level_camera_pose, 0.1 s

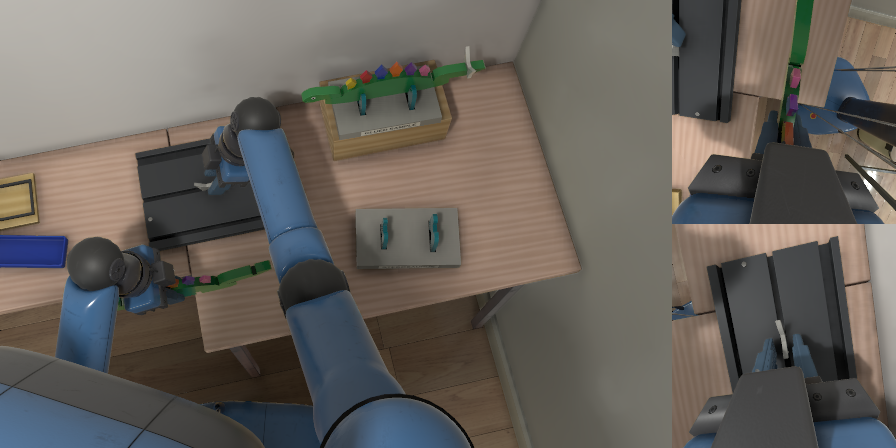R -209 1296 514, -41 91 -10, -22 0 98, 26. L -261 1235 295, 28 96 6, 22 0 -98, 19. Base. Camera 1336, 1 95 32, 100 -1 0
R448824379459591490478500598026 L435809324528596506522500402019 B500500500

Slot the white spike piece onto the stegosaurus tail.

R448824379459591491478500598000 L435809324528596506522500402000
